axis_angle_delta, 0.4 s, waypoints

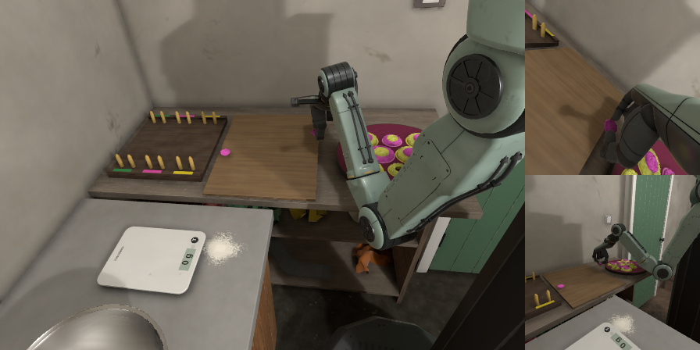R 341 -455 69, 1 -1 -100, 24 -97 1, 14, tips 23 33 129, 23 78 130, 8 55 76, -13 51 67. Base. Camera 251 389 642, 24 -72 -66, -97 -25 -8

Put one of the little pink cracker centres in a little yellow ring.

position: -8.7 2.2 -0.8; rotation: 0.69 0.72 -0.04 0.6; gripper: 0.0; thumb: 0.0 0.5 -0.2; index: 0.1 -0.6 -0.2; middle: 0.0 0.0 0.0; ring: 0.0 -0.1 0.1
base: 0.0 0.0 0.0
